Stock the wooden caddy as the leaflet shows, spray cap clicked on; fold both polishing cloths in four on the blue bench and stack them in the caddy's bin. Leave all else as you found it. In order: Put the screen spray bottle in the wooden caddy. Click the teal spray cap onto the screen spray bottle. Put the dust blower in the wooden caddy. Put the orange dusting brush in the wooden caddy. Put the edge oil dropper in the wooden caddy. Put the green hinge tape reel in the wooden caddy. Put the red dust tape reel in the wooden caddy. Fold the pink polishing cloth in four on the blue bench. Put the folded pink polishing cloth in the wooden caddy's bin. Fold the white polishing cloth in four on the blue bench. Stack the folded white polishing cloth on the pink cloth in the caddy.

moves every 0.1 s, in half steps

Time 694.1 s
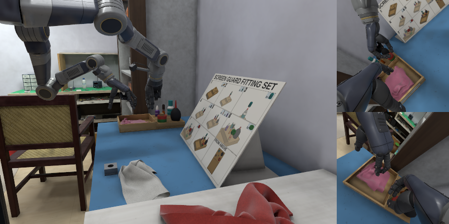C513 R480549491504599486472515595012t515533624i524560625m506560625r490540566l478539559e457465409 L445550496500600500400500493096t515511623i523398626m506399626r490460566l479461559e349530512

hold
hold
hold
hold
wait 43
Re505518490
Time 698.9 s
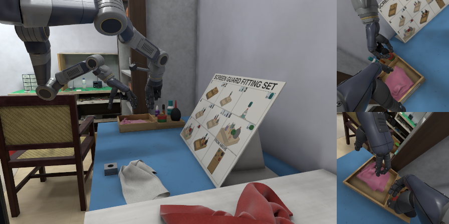C513 R480549491504599486472515595012t515533624i524560625m506560625r490540566l478539559e457465409 L445550496500600500400500493096t515512623i524396625m506394625r490460566l479461559e349530512

Re506534485
Re506544481
Re503540484
Re501534489 Le500496506
Re497536492
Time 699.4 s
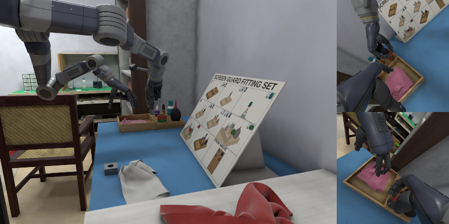C513 R480548491504599486472514595012t515533624i524560625m506560625r490540566l478539559e459474405 L445550496500600500400500493096t515512623i524396625m506394625r490460566l479461559e349530513

Re496534493
Re494536496 L497500499
Re491540499
Re489538499
Re489534504
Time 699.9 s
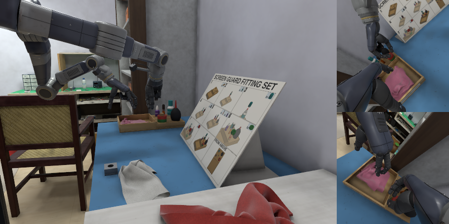C513 R480548490504599486472514595012t515533624i524560625m506560625r490540566l478539559e457484404 L445550496500600500400500493096t515512623i524396625m506394625r490460566l479461559e349530513

Re487534504
Re485534507
Re484532508
Re482530510
Re480530511
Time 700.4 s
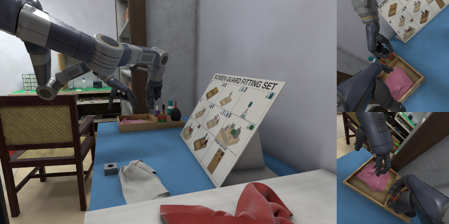C513 R480548491504599486472514595012t515533624i524560625m506560625r490540566l478539559e453493405 L445550496500600500400500493096t515512623i524396625m506394625r490460566l479461559e349530513

Re479528513
R499498490502502499500t500493500i500507500m500507500e484528503 L499498492t500489502i500506501m500506500
R499498466502508499500e495534468 L502496476500504500500t500483502i500512501m500512500
R500496439503518501500e502544432 L508496455500506500500t500485501m500512500
R503498408505526503500e497558404 L516498434502508499500t500490500m500512500
